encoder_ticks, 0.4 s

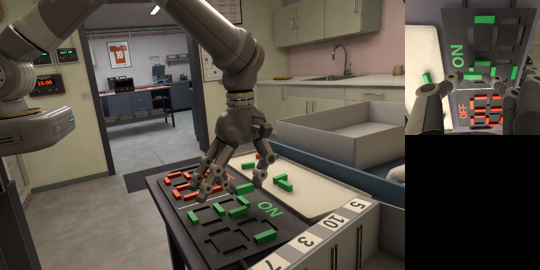R joints 1 49 -32 95 17 55 113, 585 -241 78, -3 0 -100, -100 -9 3, 40, tips 0 -32 176, 30 112 167, 0 31 178, -30 112 167. Torso joints 841. Camera 398 -765 337, 19 95 -24, 97 -22 -11
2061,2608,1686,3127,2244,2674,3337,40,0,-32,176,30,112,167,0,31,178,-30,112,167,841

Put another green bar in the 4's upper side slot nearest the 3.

2140,2632,1702,3108,2244,2658,3243,25,0,-28,176,30,112,166,0,24,176,-30,113,166,841
